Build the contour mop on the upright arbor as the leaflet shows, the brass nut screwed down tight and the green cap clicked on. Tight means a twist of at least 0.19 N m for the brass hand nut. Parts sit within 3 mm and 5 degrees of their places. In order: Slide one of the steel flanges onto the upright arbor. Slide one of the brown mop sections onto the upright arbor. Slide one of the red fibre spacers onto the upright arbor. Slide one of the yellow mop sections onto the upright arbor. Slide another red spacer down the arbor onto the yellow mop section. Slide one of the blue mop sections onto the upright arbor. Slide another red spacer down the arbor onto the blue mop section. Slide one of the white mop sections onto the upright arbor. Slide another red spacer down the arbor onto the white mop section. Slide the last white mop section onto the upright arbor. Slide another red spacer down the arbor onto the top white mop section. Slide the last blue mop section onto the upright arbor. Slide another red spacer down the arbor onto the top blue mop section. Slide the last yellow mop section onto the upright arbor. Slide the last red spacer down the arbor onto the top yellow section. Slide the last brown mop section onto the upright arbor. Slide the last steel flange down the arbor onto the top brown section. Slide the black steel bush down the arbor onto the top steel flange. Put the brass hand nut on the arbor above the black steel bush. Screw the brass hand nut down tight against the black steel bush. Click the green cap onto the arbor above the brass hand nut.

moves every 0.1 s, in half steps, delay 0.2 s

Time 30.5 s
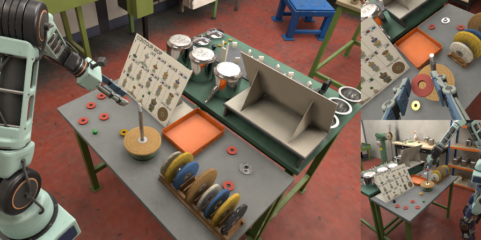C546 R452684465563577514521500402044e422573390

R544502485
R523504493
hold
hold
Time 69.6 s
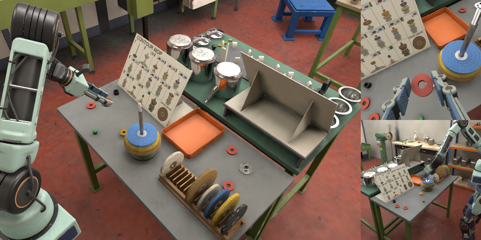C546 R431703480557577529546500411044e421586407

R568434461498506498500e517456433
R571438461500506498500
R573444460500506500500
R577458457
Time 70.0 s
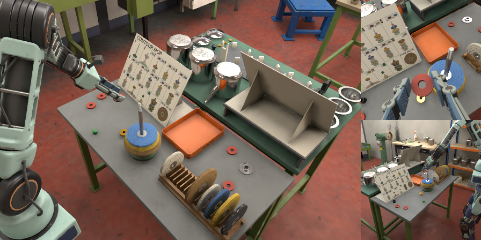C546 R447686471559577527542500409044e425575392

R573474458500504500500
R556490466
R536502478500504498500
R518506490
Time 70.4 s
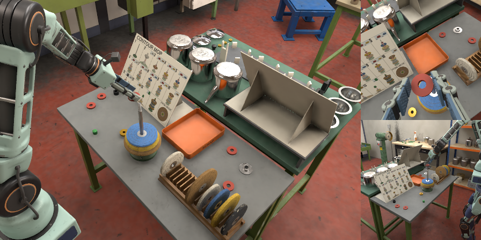C546 R463678462559577525539501408044e425568378

hold
R500500500
hold
hold
hold
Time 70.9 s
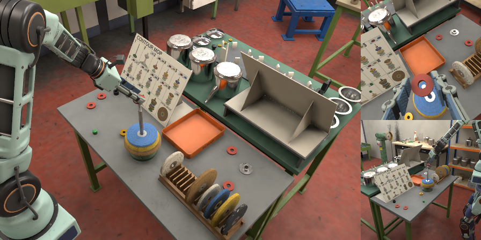C546 R467679460560576524538500407044e426567377

R500514500
R500528500
R500538500
R500540500
R500542498
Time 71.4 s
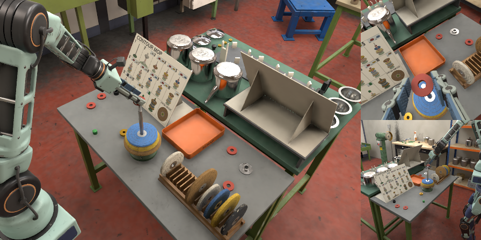C546 R467682460560576524538500407044e427569379

R500542500500498502500
R500546500e522522526
R498554500
R500564500500500500500
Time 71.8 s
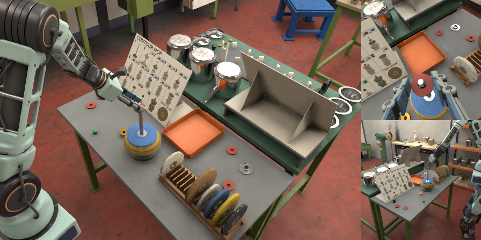C546 R467691460560576524538500407044e430572384

R500570498
R498574498
R498574498
R498574498
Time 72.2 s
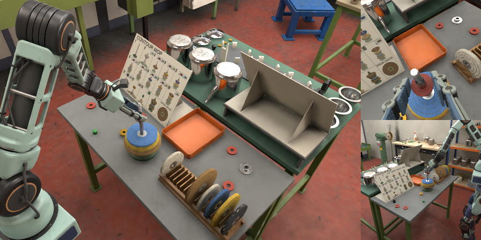C546 R467703460559577524538500408044e434579393

R498568498
R498554500
R498538498
R498518498
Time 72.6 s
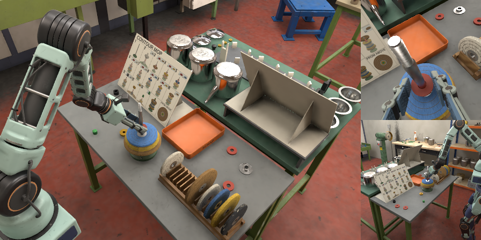C546 R467720460560576525538500407044e438589404

R498506498
hold
hold
R498500498498500502517
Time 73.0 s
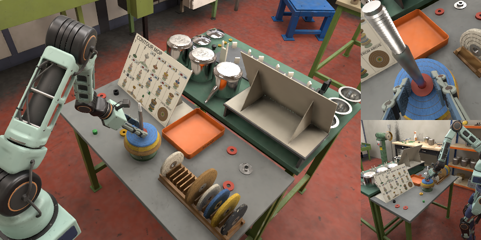C546 R467725460560576525538500408044e440593407

hold
R498500500500500500500
hold
R502500500
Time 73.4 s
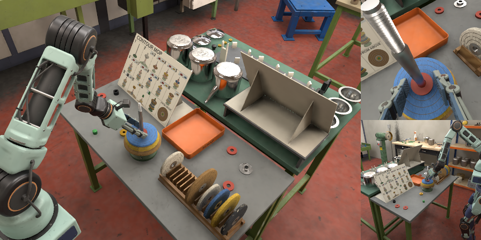C546 R467726459559577524538500408052e440593406

hold
R493492495
R478476492
R465466481496498503500
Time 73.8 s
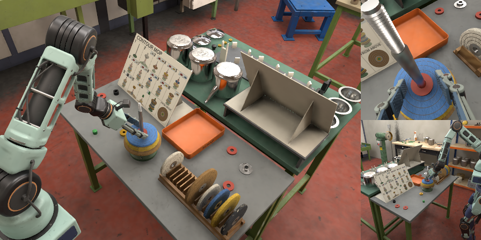C546 R467726459559577524538500408061e440593406

R462464465491494508500
R480470445487488515464
R511480426480484521500
R543488424478484523500
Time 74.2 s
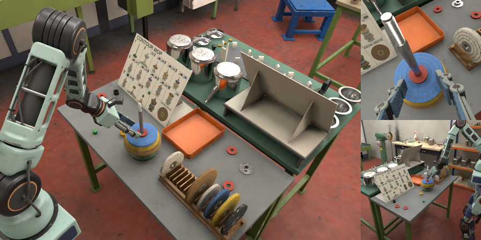C546 R460719453555580523542498409061e436586401

R572492434480486523500
R592496442484486522500e549486433
R599500447488486519500e564500434
R598506449492484518500
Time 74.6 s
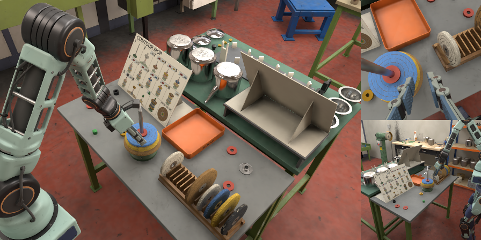C546 R471716438539591516553492415025e440577385

R592512452495482517500
R577518459499484515500
R552520473502486510500
R526516486503490505500
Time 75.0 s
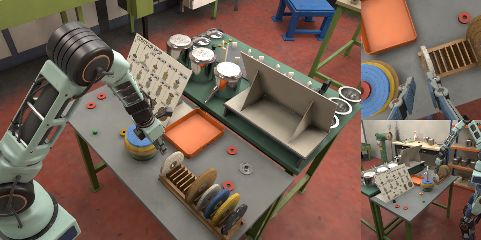C546 R491718427524596515563496422025e456579370

hold
hold
hold
R500500500500500500500
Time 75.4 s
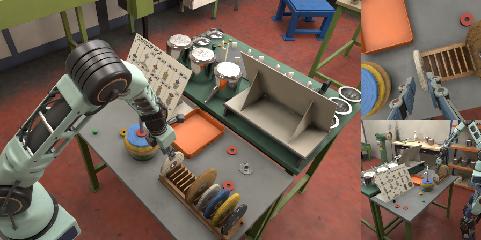C546 R496720425519597518567500426025e465583362

hold
hold
R504516501
R507530505
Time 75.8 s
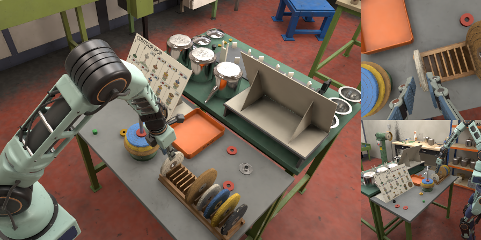C546 R496720425519597518567500426025e464583363

R508536509
R506528507
R502518502
hold
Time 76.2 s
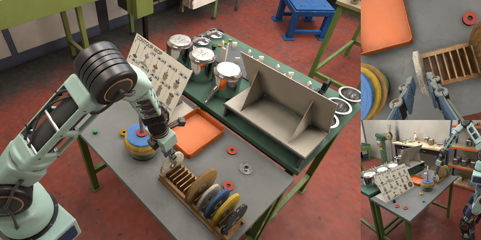C546 R498726426519597517567500426025e467586366

hold
hold
R500500500500500500475
hold
hold
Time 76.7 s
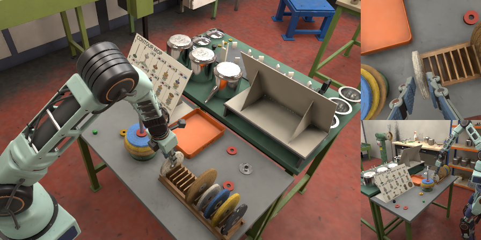C546 R498728426519597518567500426025e467587368

hold
hold
hold
R500488500
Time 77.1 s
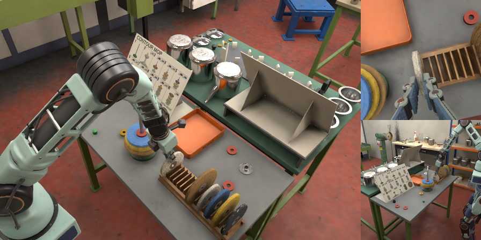C546 R498728426519597518567500426012e467587368

R500468500e498488472
R500442500
R502422500
R496422503497498496500
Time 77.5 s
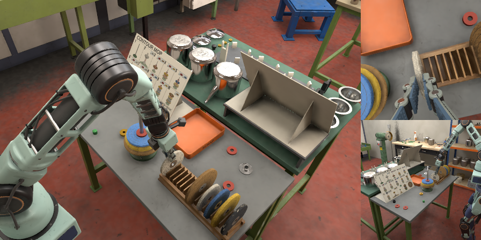C546 R498726426519597517567500426011e467586365

R491440506494496489500
R482456514490492482500
R470460523486490474500e440470543
R461462529484490471500
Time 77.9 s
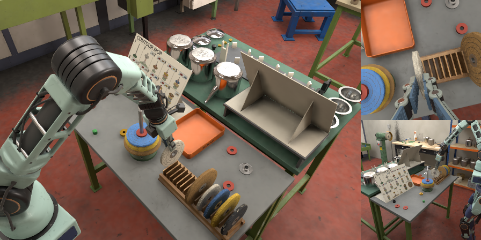C546 R497709426522596516568496427011e459578359

R459462531483488469500
R461464530483488469500
R463468528483488469500
R461468529483488469500
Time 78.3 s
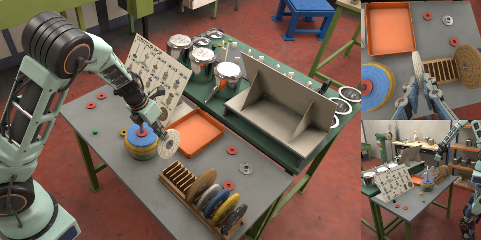C546 R489701432541591508571473435011e446572369

R461470529483488469500
R461470527483488469500
R463472526485488468500
R464474526485488468500
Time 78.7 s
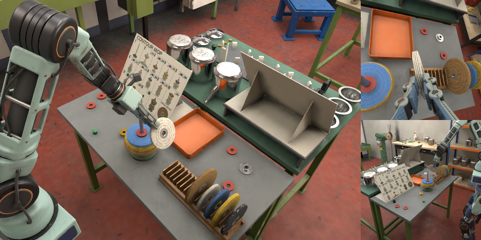C546 R481693438562579502567449446011e438572379

R464474526483488469500
R464476526483488469500
R464476524483486469500
R464478524483486469500e476534554
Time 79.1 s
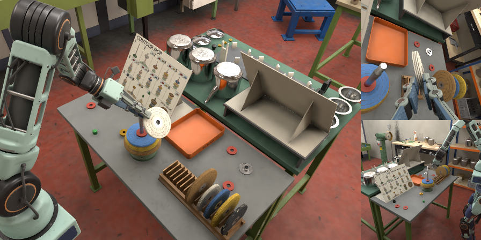C546 R473687444578562500557428459011e432576390

R468482521483488469500
R468488523483488467500
R468492525485488466500
R468498525485488468500
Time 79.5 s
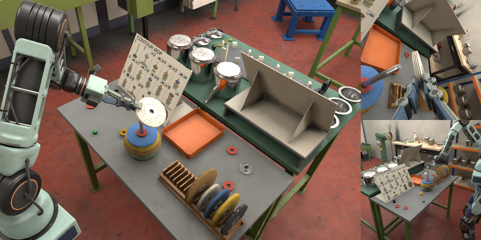C546 R466683448589545501544414472011e427583402

R468502525483488469500
R470506523483488469500
R472510522484488471500e446552546
R477514517487490476500e444544534
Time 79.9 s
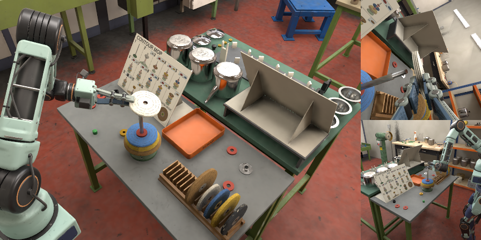C546 R458682454598520506520403489011e419594414

R484512511490492482500e454534524
R493508506496496489500e472520512
hold
hold
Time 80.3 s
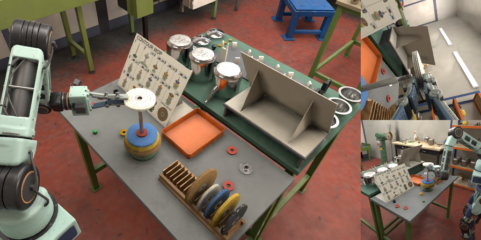C546 R453684458599501512502400499011e408604422

hold
R498514498e485506505
R498526498e469514508
R498534500e464524512
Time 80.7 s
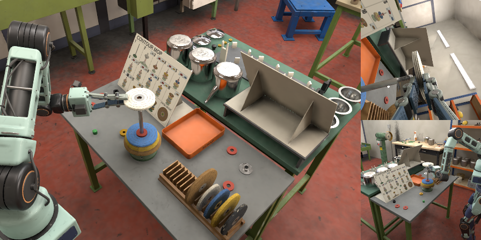C546 R453685458599500512500400500011e407604422

R500538500e466526511
R500546500
R500552498
R500562500
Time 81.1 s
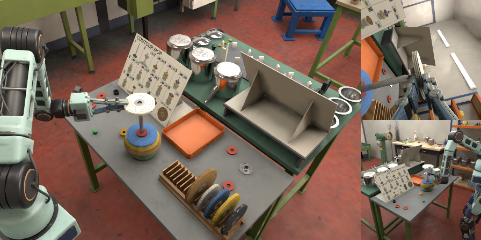C546 R452691458599500512500400500011e399609425

R500570500498498500500
R500582500
R500588498
R500580498
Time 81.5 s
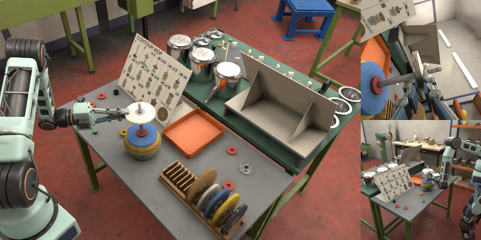C546 R452705458599500513500400500011e397621430

R500566498
R500548500
R500534500e509530504
R500516500e509514502
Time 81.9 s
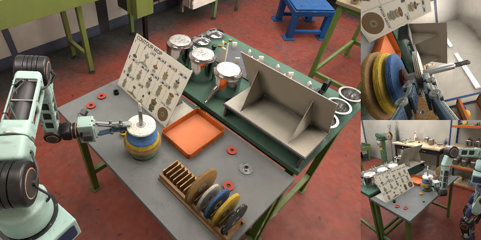C546 R452722458599499513499400500011e395637433

hold
hold
hold
R500498500500502500514
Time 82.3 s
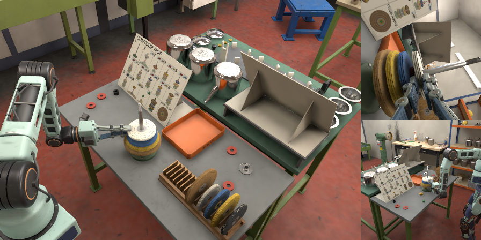C546 R452727458599500513500400500011e396642434

R496496499500500500506
R481496496
R462498496
R456498495504502501500
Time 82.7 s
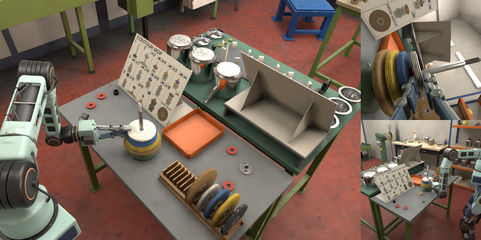C546 R452726458599500513500400500018e396641434

R463494491508504507540
R485476479515506513540
R508458468522508518540
R530448459525508521537
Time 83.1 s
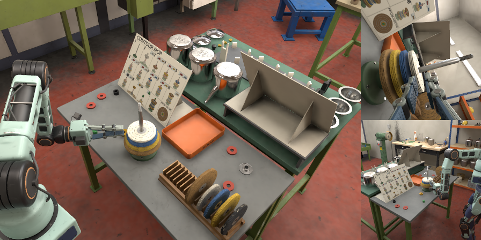C546 R444726457599502512503400497019e392640433

R548444455527510521500
R567452458527512521500e568408472
R581468465527512521500
R594484470527512521500
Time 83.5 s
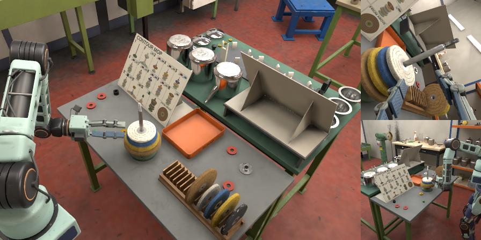C546 R448717450599514509515403482063e400620429

R599498475527510521500
R601508477527510521500
R599514477527510521500
R602518479527510521500
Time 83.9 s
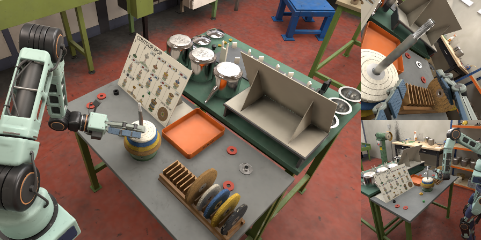C546 R466711442596528505528413460066e416605422

R601522483526510519500
R600526491526510519500
R598528502524510519500
R600528510524512519500
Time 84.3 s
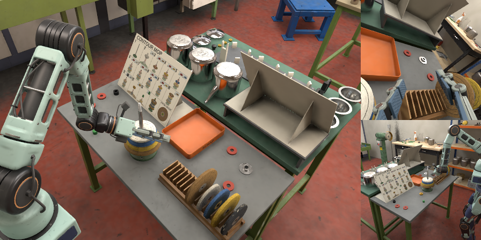C546 R492715437590543506537430439066e431599415

R597530517523512520500
R597532525523512520500
R594534530523512520500
R593534534522514518500
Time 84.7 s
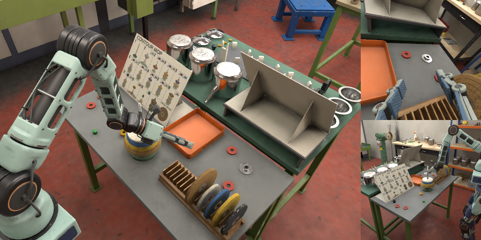C546 R511720439585552506539446426066e446600409

R594536538522514518500
R591536542522514518500
R591536542522514518500
R589536543522512516500
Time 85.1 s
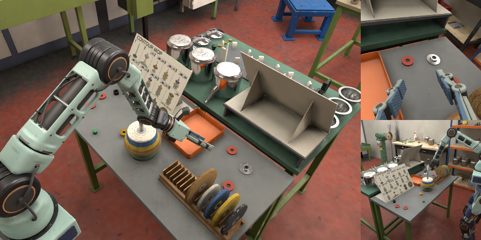C546 R532728445578563507536464414066e458608405

R591536542521512514500
R584538540521512514500
R573538538521512514500
R548532527517510513500
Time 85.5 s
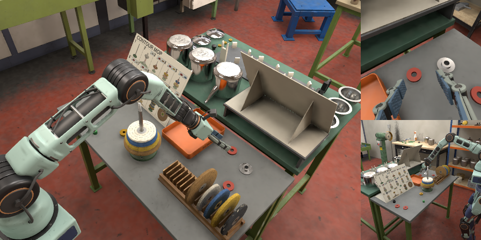C546 R555737454569572509528485405066e470622402

R523524514512506508500
R506512507507502503500
hold
R498502502
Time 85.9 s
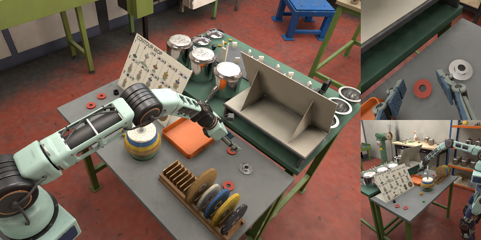C546 R566744459563577512521498402066e477636398

hold
hold
hold
hold
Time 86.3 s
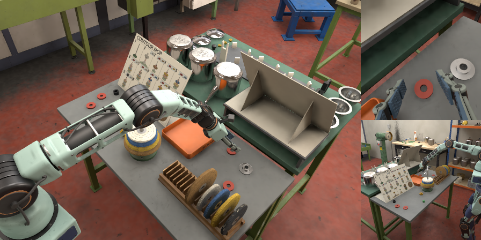C546 R566744460563577513521500402066e478637398

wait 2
R498512502
R498526502
R500536502
R502536502
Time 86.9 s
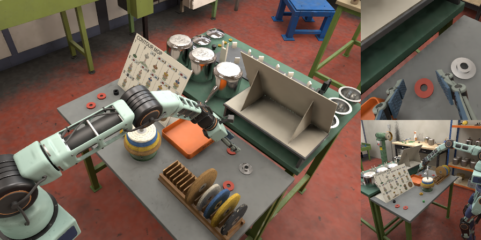C546 R566746460563577513521500402066e477637398

R500532500e504530499
R500522500
R502510500
hold
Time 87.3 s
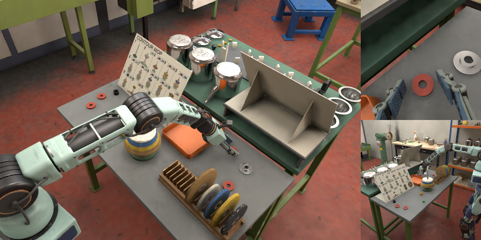C546 R566753461563577513521500402066e478644399

hold
R500500500500500500471
hold
hold
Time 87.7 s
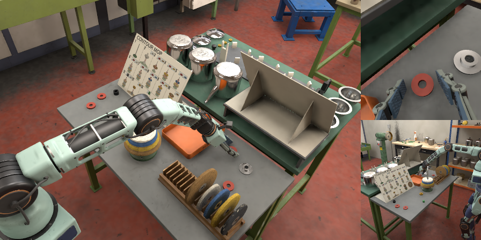C546 R566754461563577513521500402065e478646399

hold
hold
hold
R500496500
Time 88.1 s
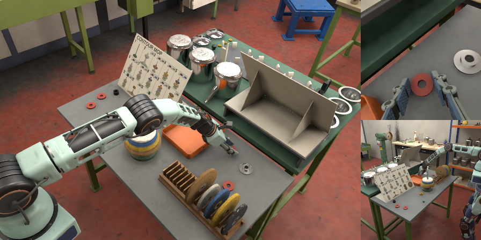C546 R566754461563577513521500402045e478646399

R500476500
R496454499
R477434499
R455422499500500502500
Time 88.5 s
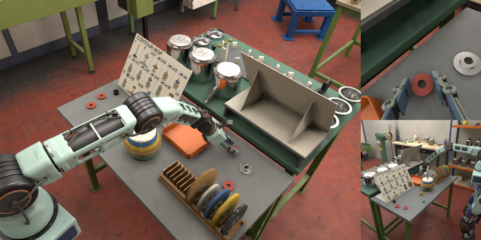C546 R566752461563576513521500402044e478644399

R434418499
R422422496498500502500e466398493
R416426499
R414426499
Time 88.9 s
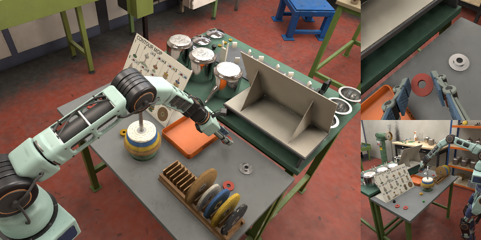C546 R558736460563577515522501402044e474624399

R414428497498500502500
R414428497
R414428497
R414432499498502502500
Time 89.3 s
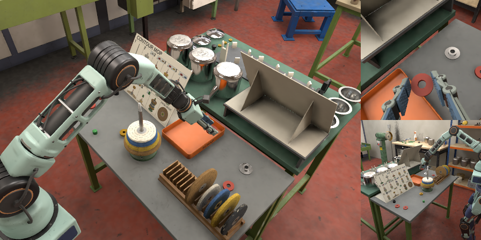C546 R537718460562577515522501403044e464604397

R410432500
R408434501e454444473
R406436501
R408442501
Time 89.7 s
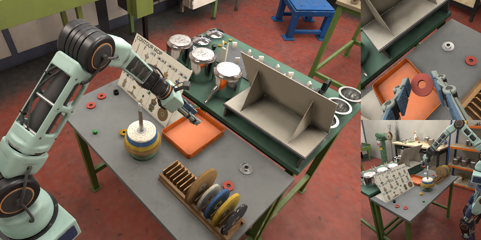C546 R518702459562577515522501402044e452588392

R403442504
R403442504
R400446502
R398450503498502498500
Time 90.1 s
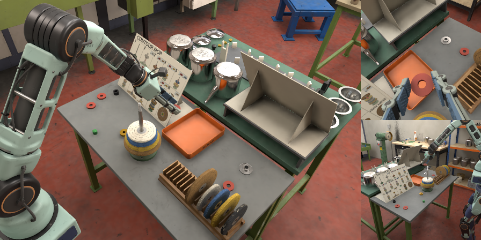C546 R498689459562577515522501402044e441577386

R399460505
R405472503
R425488503500500500500
R447502503
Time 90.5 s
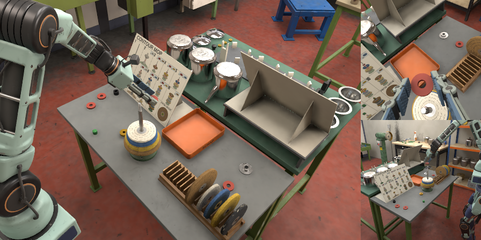C546 R478680460562577514521500402044e429571382

R476506501
R494504499
hold
hold
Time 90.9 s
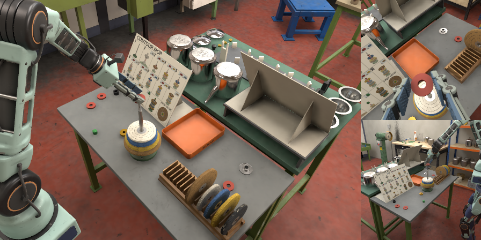C546 R467679460563577514521500402044e425570382

R498512500
R500526500
R500534500e514514520
R498536500
